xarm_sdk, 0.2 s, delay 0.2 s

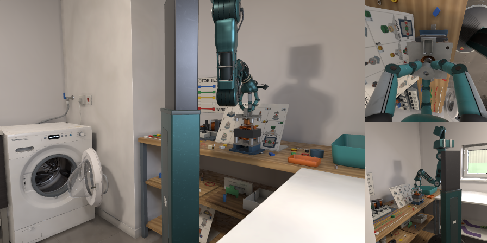R 339 242 240, 11 12 -99, -99 -6 -12, 30, tips 0 -19 151, 18 10 150, -26 15 153. Base. Camera -331 -888 296, 25 96 -10, 97 -25 0
arm.set_servo_cartesian([339.1, 242.2, 240.2, -173.0, 6.1, -85.7])
arm.set_gripper_position(172)
arm.move_thumb(0.0, -19.3, 150.9)
arm.move_index(17.7, 10.2, 150.1)
arm.move_middle(-26.0, 15.0, 152.5)
base.move(0.0, 0.0, 0.0)

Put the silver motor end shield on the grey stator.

arm.set_servo_cartesian([339.2, 241.8, 230.8, -172.8, 6.2, -85.7])
arm.set_gripper_position(86)
arm.move_thumb(-2.0, -2.2, 142.7)
arm.move_index(-6.9, 10.9, 139.2)
arm.move_middle(10.9, -11.0, 124.5)
